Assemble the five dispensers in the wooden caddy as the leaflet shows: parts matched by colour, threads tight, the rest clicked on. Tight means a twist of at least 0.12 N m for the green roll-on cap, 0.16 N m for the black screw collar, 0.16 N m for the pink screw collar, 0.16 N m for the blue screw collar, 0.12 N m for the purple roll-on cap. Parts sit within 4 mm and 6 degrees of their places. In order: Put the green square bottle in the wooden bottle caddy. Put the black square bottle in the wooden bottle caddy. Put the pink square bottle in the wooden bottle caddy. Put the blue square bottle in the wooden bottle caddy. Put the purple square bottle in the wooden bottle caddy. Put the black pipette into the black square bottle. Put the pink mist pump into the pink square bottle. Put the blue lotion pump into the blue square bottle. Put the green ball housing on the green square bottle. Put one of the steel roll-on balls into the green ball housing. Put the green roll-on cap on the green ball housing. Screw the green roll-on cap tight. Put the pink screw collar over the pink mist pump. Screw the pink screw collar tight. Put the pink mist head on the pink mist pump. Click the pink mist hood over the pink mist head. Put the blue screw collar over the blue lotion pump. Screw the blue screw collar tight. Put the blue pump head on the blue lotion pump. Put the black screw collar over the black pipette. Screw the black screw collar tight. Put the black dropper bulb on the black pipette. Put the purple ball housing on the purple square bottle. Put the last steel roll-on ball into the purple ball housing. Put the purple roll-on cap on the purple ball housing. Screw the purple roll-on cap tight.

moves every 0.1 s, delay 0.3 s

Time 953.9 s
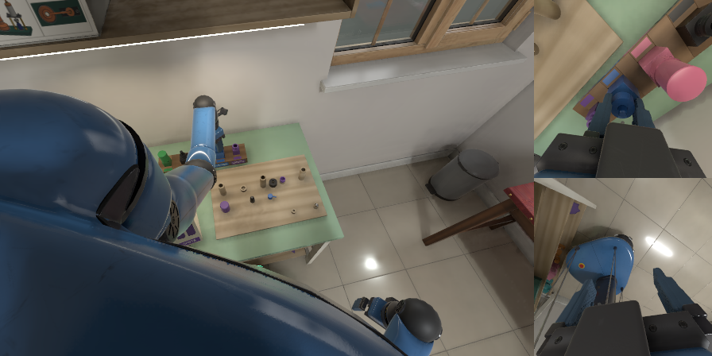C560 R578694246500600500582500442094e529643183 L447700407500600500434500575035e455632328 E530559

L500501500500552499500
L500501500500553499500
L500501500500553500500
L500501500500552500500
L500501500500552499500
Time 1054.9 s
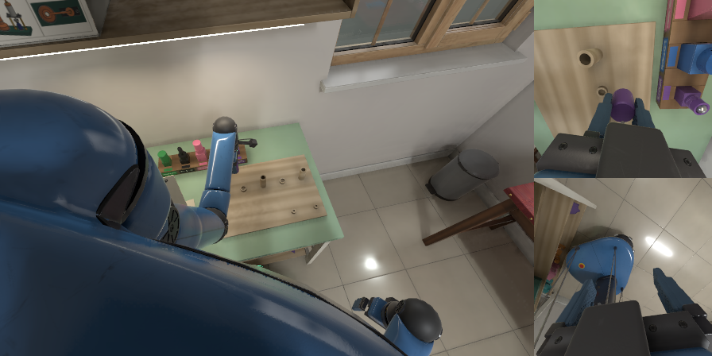C560 R578694246500600500582500443094e529643183 L468697380500600500496500600035e463648301 E530559

L497487538501468500500
L498488539500469500500
L500494533500475500500
L501501526501482501500
L501504515501489501500
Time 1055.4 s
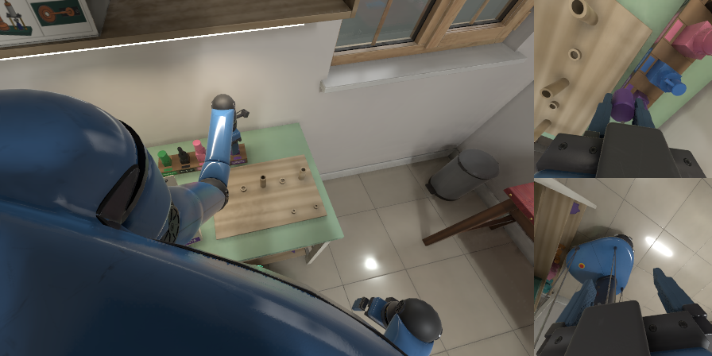C560 R578694246500600500582500443094e529643183 L466690400500600500438500578035e463638320 E530559

L500504505501495500500
L500503500
hold
hold
hold
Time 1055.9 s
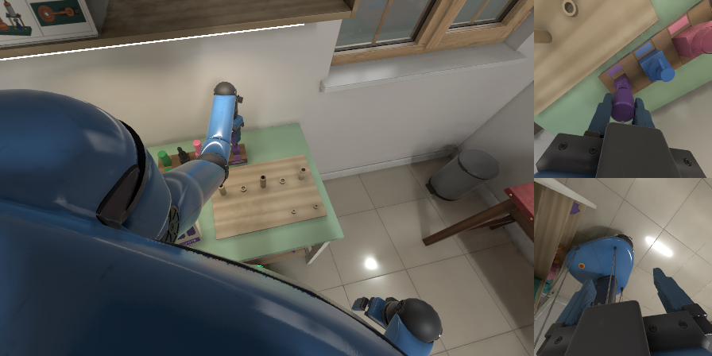C560 R578694246500600500582500442094e529643183 L466690411500600500417500555035e464630331 E530559

hold
L500502500499500500500
L500504500
L500505500
L500505500
L500505500
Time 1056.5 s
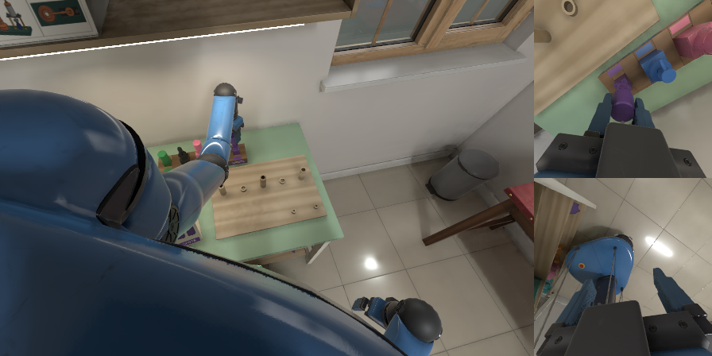C560 R578694246500600500582500443094e529643183 L467692411500600500417500555035e464629332 E530559

L500505500
L500505500
L500505500
L500505500
L500505500
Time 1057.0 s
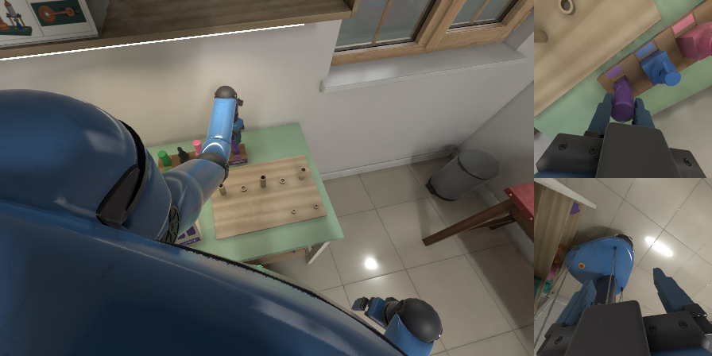C560 R578694246500600500582500442094e529643183 L467694411500600500417500555035e464629332 E530559

L500505499
L500505500
L500505500
L500505500
L500505500
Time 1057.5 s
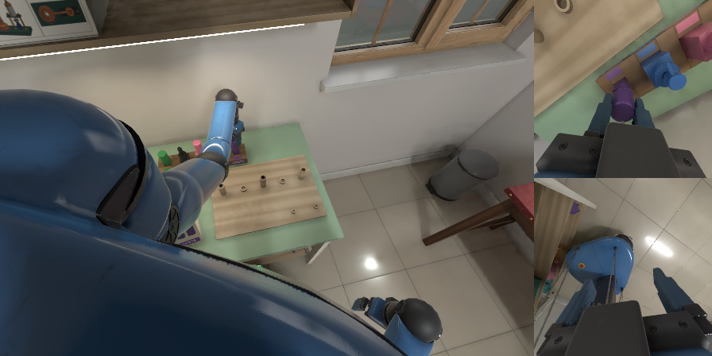C560 R578694246500600500582500442094e529643183 L467698411500600500417500555035e464629332 E530559

L500503500
hold
hold
L500501500500521500500
L500501500500543500500
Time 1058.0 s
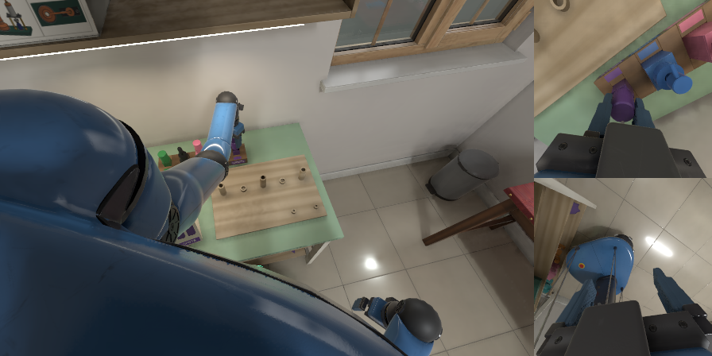C560 R578694246500600500582500443094e529643183 L467700411500600500417500556035e464628333 E530559

L500501500500551500500
L500501500500552500500
L500501500500552500500
L499501500500552500500
L499501500500552500500
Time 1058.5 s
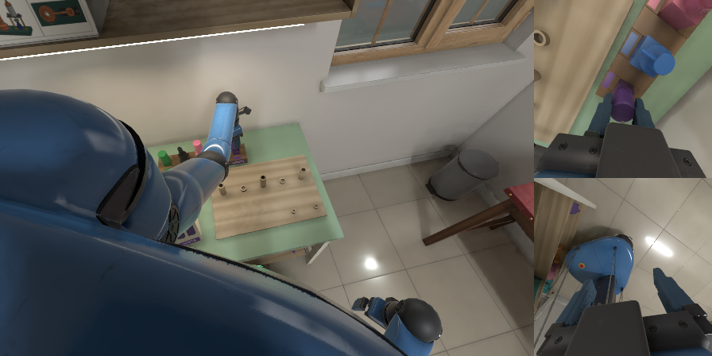C560 R578694246500600500582500442094e529643183 L467700411500600500455500589035e464629333 E530559

L500501500500551500500
L500501500500552500500
L500501500500552500500
L500501500500552500500
L500501500500552500500
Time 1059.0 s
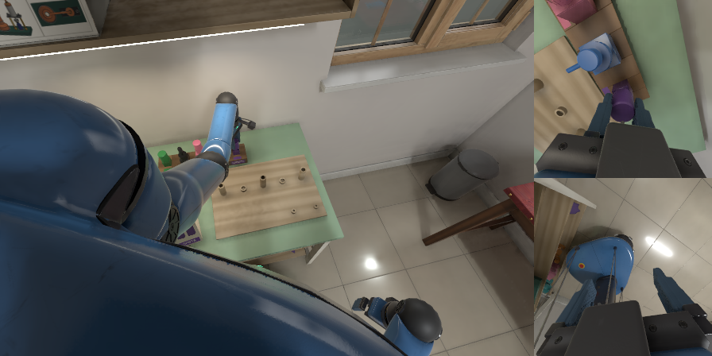C560 R578694246500600500582500443094e529643183 L466700411500600500550500587035e464629332 E530559

L500501500500552500500
L499501500500551500500
L499501500500551499500
L500501500500552500500
L500501500500552500500
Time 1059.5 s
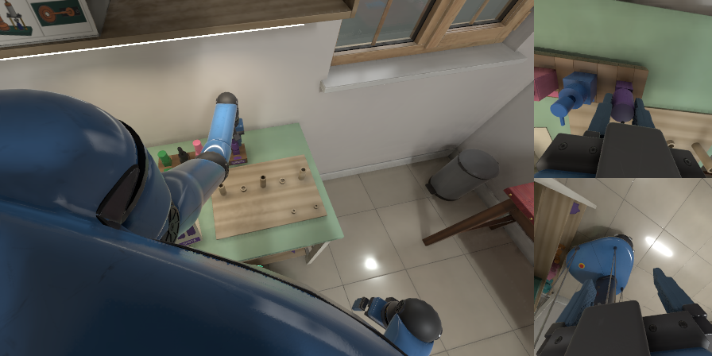C560 R578694246500600500582500442094e529643183 L466700411500600501600500506035e464629332 E530559

L500501500500552500500
L500501500500552499500
L500501500500552499500
L500501500500552500500
L500501500500552500500
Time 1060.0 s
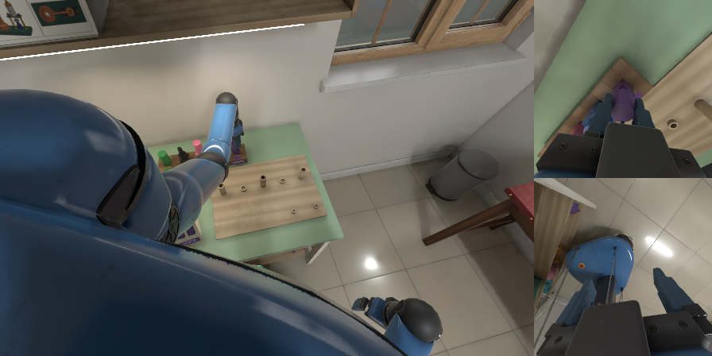C560 R578694246500600500582500443094e529643183 L466700411500600501560501420035e464629332 E530559

L500501500500551500500
L500501500500551499500
L500501500500552499500
L500501500500552500500
L500501500500551500500
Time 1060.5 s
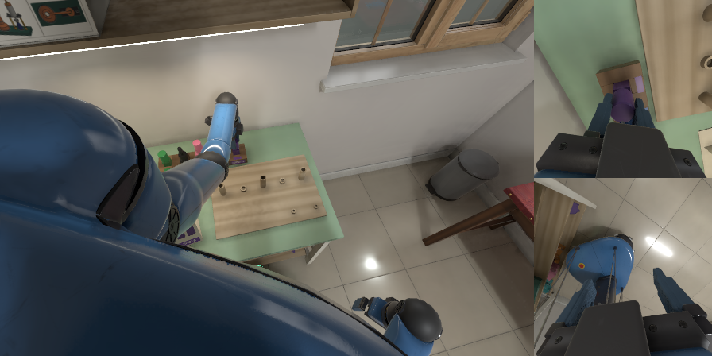C560 R578694246500600500582500442094e529643183 L466700411500600501467501406035e464629332 E530559

L500501500499547500514
L500501500499530500509
L500501500500511500500
hold
hold
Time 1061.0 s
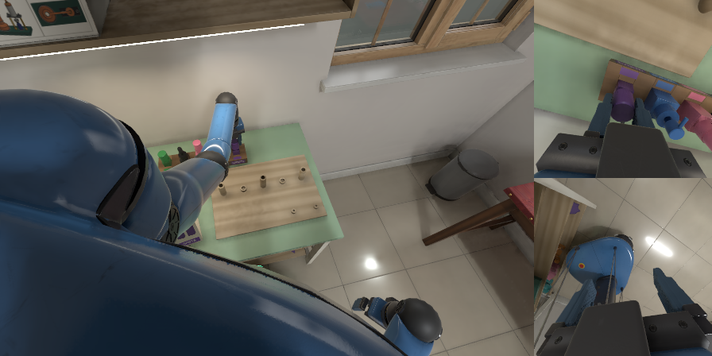C560 R578694246500600500582500442094e529643183 L466700412500600500404500473035e464628333 E530559

hold
hold
hold
L500499500500478500500
L500499500500457500500
L500500499500450500500
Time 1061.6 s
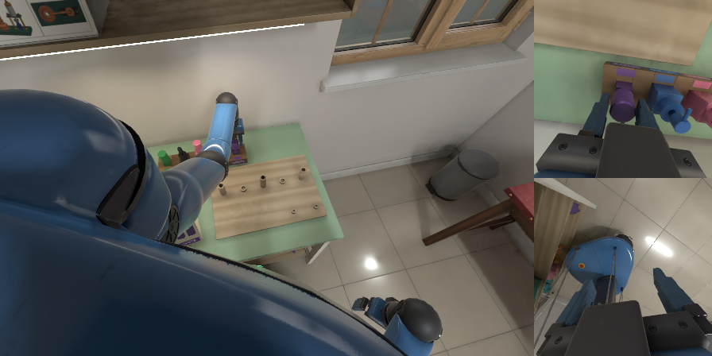C560 R578694246500600500582500443094e529643183 L466701411500600500402500483044e464628333 E530559

L500500499500449500500
L500500500500449500500
L500500500500449500500
L500500500499449500500
L500500500499449501500
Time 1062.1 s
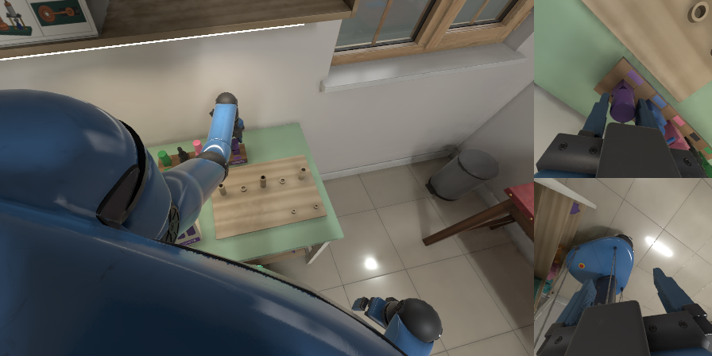C560 R578694246500600500582500443094e529643183 L467701411500600500445501416044e464629332 E530559

L499499500500450501500
L500499500500450500500
L500500500500449500500
L500500500500449501500
L500500500500449500500
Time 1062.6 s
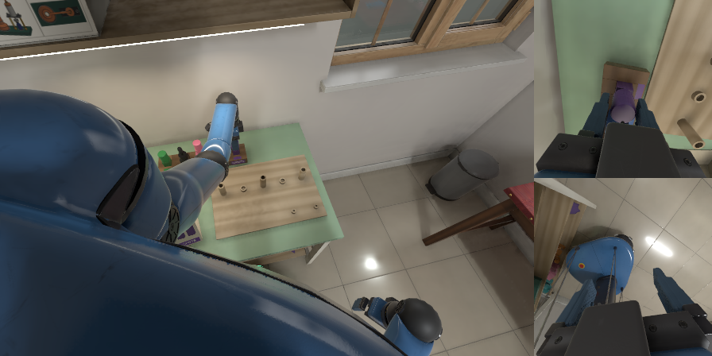C560 R578694246500600500582500442094e529643183 L466701411500600500529500404044e464629332 E530559

L500499500500449500500
L500500500500449500500
L500500500500450500500
L500500499500449500500
L500499500500449501500
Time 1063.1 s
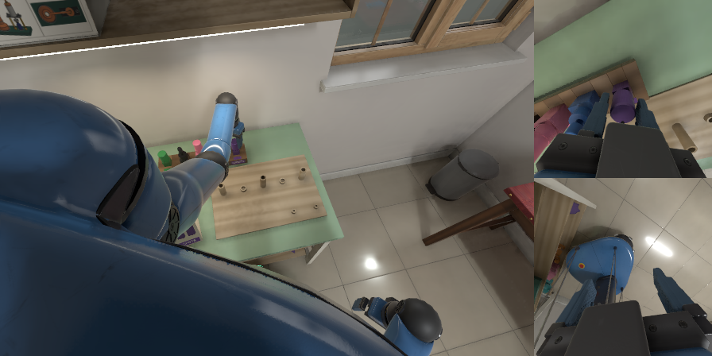C560 R578694246500600500582500442094e529643183 L466701411500600500596500471044e464629332 E530559

L500499500499449500500
L500499500500449500500
L500500499500450501500
L500500499500450500500
L500500500500449500500
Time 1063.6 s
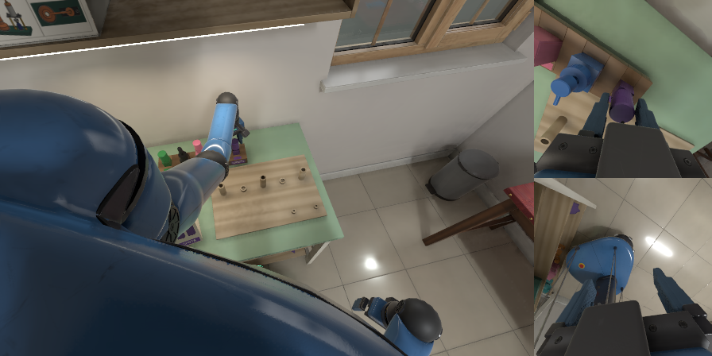C560 R578694246500600500582500443094e529643183 L466700411500600500571500571044e464628333 E530559

L500500500500449500500
L500499500500450500500
L500500500500449501500
L500500500500449501500
L500500500500449500500
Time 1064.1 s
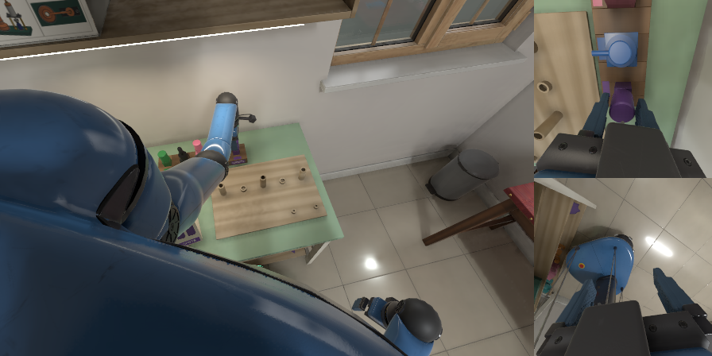C560 R578694246500600500582500443094e529643183 L466701411500600500482500598044e464628333 E530559

L500500500500450500500
L500499500500454500486
L500499500500471500500
L500500500500489500500
L500500500
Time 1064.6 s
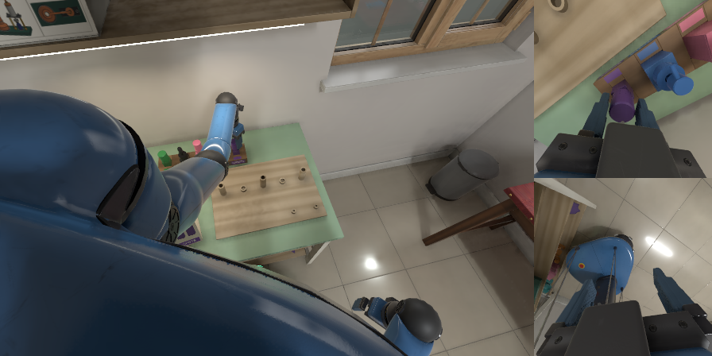C560 R578694246500600500582500443094e529643183 L466701411500600500413500549044e464628333 E530559

hold
hold
L500500500500500500493
hold
L500500500500500500504
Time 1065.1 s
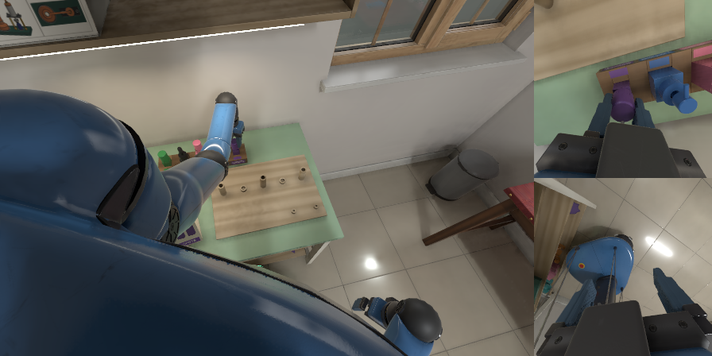C560 R578694246500600500582500443094e529643183 L466701411501600500403501524035e464628333 E530559

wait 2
L500500500500522500500
L500500500500544500500
L500500500500550500500
L500500500500550500500
L499500500500551499500
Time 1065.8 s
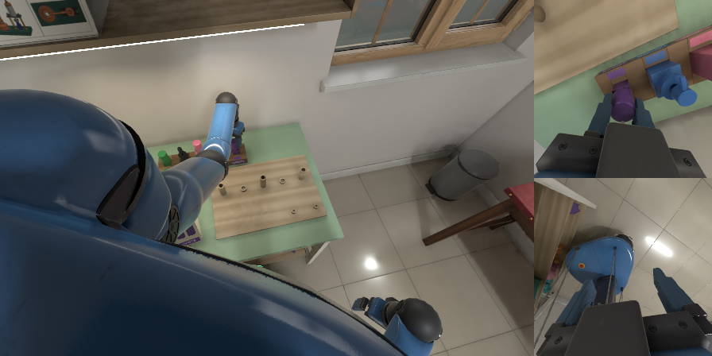C560 R578694246500600500582500442094e529643183 L466701411500600500411500546035e464628333 E530559

L499500500500551499500
L500500500500551500500
L500500500500551500500
L500500500500551499500
L499500500500551499500
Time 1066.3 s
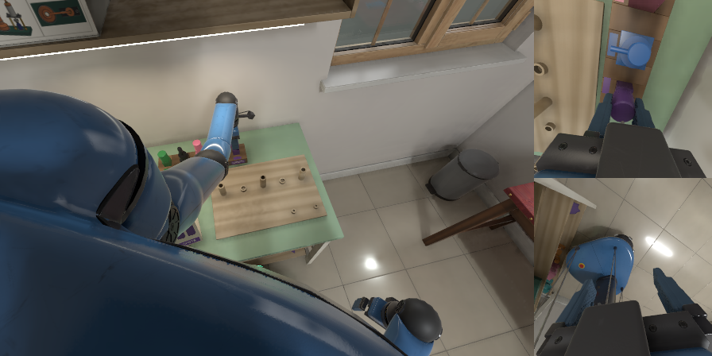C560 R578694246500600500582500443094e529643183 L466701411500600499488501599035e464628333 E530559

L499500500501551500500
L500500500501551500500
L500500500500550500500
L500500501500551500500
L500500500500551500500
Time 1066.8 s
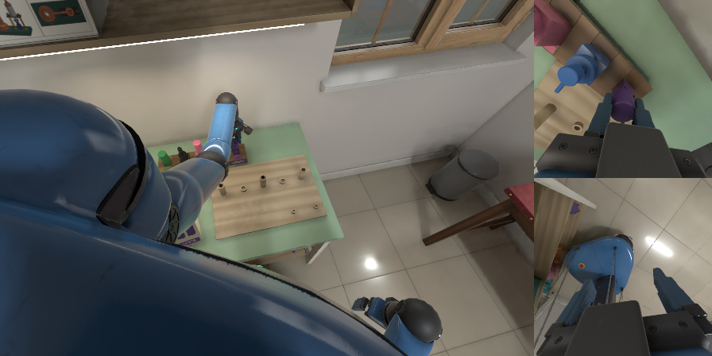C560 R578694246500600500582500443094e529643183 L466701411500600500576500566035e464629333 E530559

L500500500500551500500
L500500500500551500500
L500500500500551499500
L500500500500551499500
L500500500500551500500
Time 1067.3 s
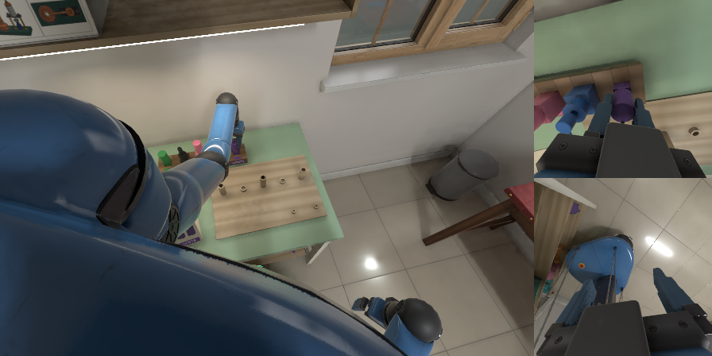C560 R578694246500600500582500442094e529643183 L466701411500600500594500465035e464629333 E530559

L500500500500551500500
L500500500500551500500
L500500500500551500500
L500500500500551499500
L500500500500551499500
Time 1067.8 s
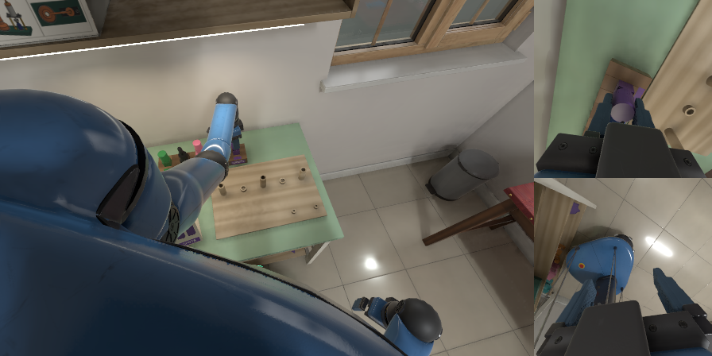C560 R578694246500600500582500442094e529643183 L466701411500600500533500406035e464629333 E530559

L500500500501551500500
L500500500501551500500
L500500500500551500500
L500500500500550500500
L500500500500546499515
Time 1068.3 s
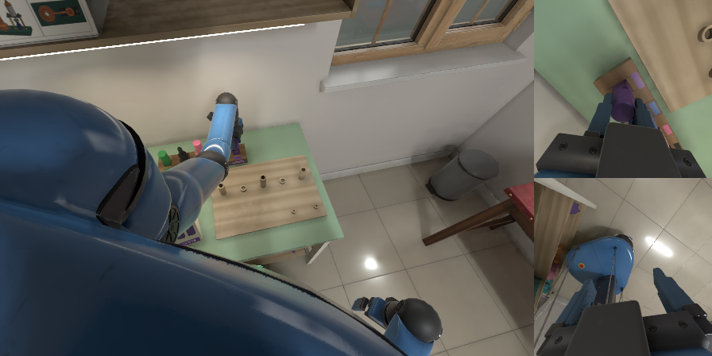C560 R578694246500600500582500442094e529643183 L466701411500600500440500420035e464629333 E530559

L500499500500529499509
L500499500500511500500
hold
hold
hold
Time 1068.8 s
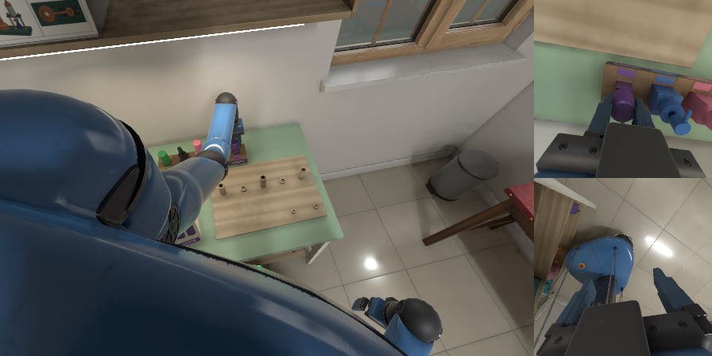C560 R578694246500600500582500443094e529643183 L467701411501600500402501482035e464628333 E530559

hold
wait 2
L500500500500478500500
L500500500500457500500
L500500499500450501500
L500500500500449501500
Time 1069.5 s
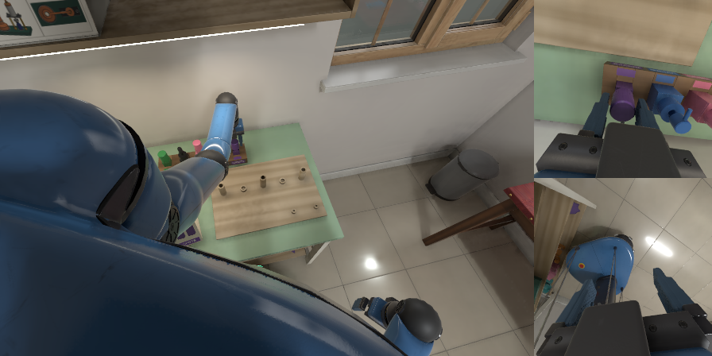C560 R578694246500600500582500442094e529643183 L467701411500600500403500478044e464628333 E530559

L500500500500449500500
L500499500500449500500
L500499500500449500500
L500500500500450500500
L500500500500450501500
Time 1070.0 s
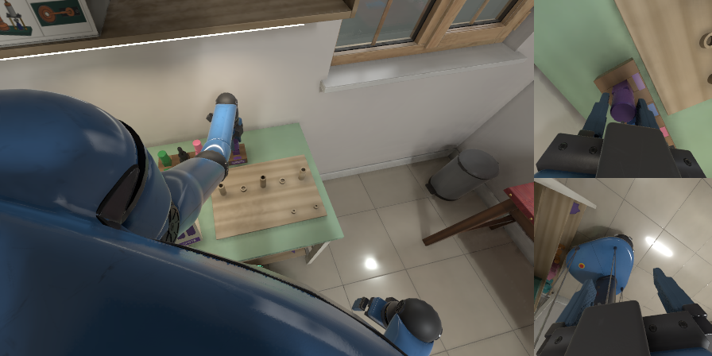C560 R578694246500600500582500443094e529643183 L466701411500600500463500407044e464628333 E530559

L500500500499449501500
L500499500500449500500
L499499500500449500500
L500500499500449500500
L500500500500449500500
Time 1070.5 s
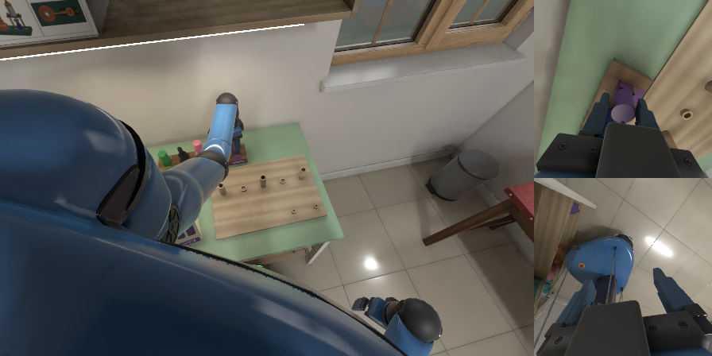C560 R578694246500600500582500443094e529643183 L467701412500600500556500417044e464628333 E530559

L500500500500449500500
L500499500500449500500
L500500500500450501500
L500500500499450501500
L500499500500449500500
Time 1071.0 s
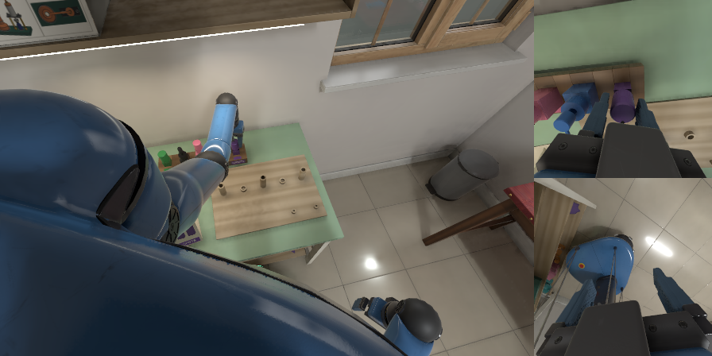C560 R578694246500600500582500442094e529643183 L466701411500600501600500500044e464629333 E530559

L500499500500449500500
L500500499500449500500
L500500500500449500500
L500500499500449500500
L500499500500449501500
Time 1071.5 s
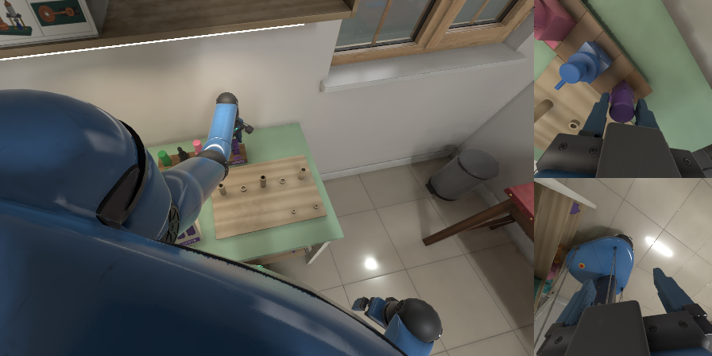C560 R578694246500600500582500443094e529643183 L466701412500600500556500583044e464628333 E530559

L500500500500450501500
L500500500500449500500
L500500499500449500500
L500500500500449500500
L500500500500450501500
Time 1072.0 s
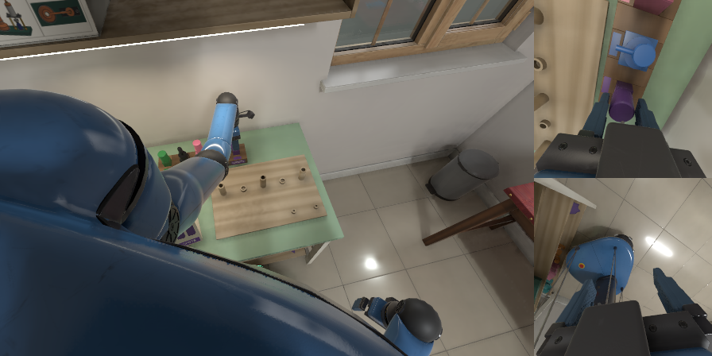C560 R578694246500600500582500442094e529643183 L466701411500600500463500593044e464628333 E530559

L500499500500454501486
L500499500500471500500
L500500500500489500500
hold
hold
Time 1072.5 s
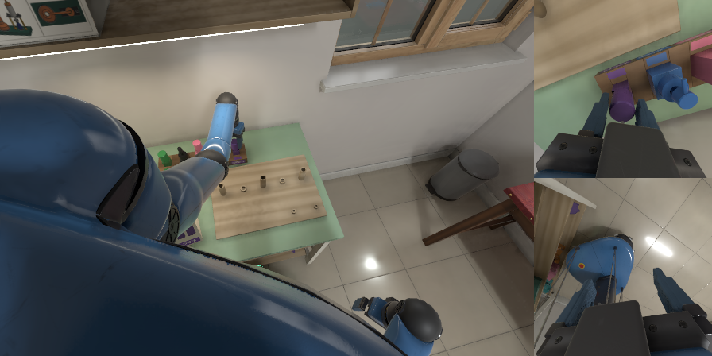C560 R578694246500600500582500442094e529643183 L466701411500600500403500526037e464628333 E530559

hold
L500500500500500500493
L500500500500500500504
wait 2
L500500500500522499500
L500500500500544499500
L500500500500550500500
L500500500500550500500
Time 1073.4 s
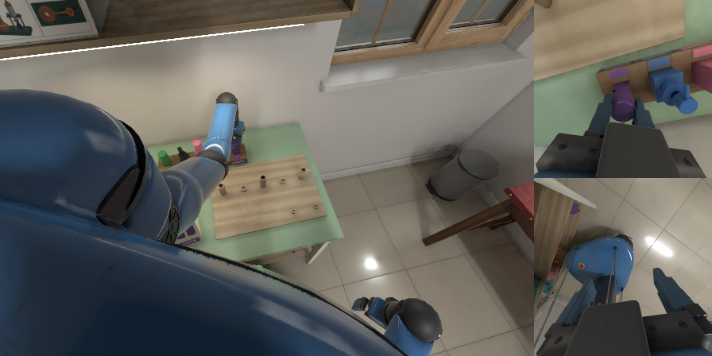C560 R578694246500600500582500443094e529643183 L466701411500600500404500528035e464628333 E530559

L500500500500551499500
L500500500500551499500
L500500500500551499500
L500500500500551500500
L500500500500551500500
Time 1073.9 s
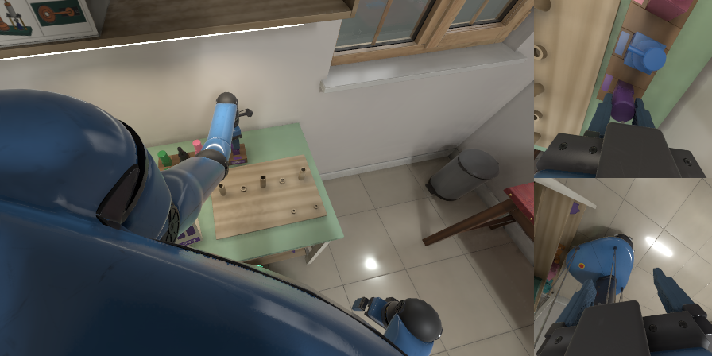C560 R578694246500600500582500443094e529643183 L466701411500600499469500595035e464628333 E530559

L499500500500551499500
L499500500500551499500
L500500500500551500500
L500500500500551500500
L500500500500551500500
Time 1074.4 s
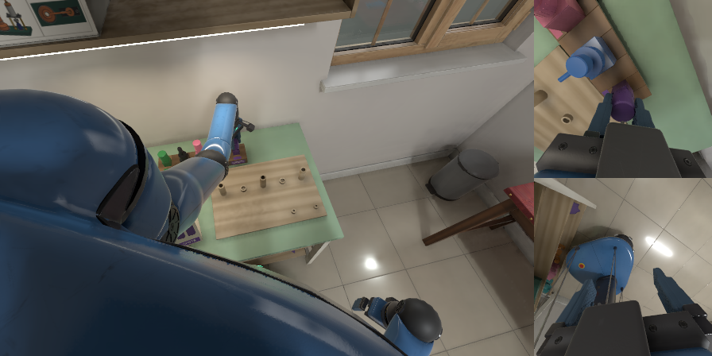C560 R578694246500600500582500443094e529643183 L466701411500600500569500573035e464628333 E530559

L500500500500550500500
L500500500500551500500
L500500500500551499500
L500500500500551499500
L500500500501551500500
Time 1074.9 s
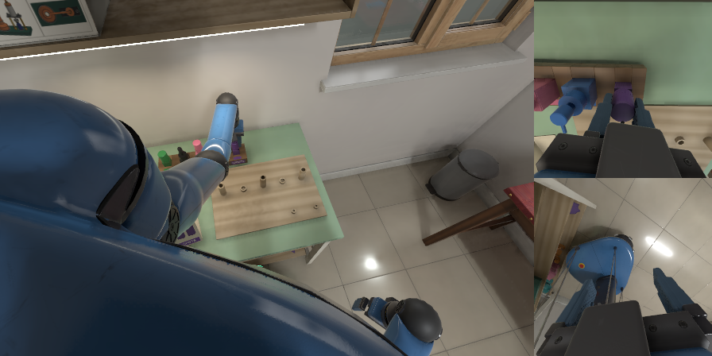C560 R578694246500600500582500442094e529643183 L466701411500600500600500494035e464628333 E530559

L500500500501551500500
L500500500500551500500
L500500501500551500500
L500500500500551500500
L500500500500551499500
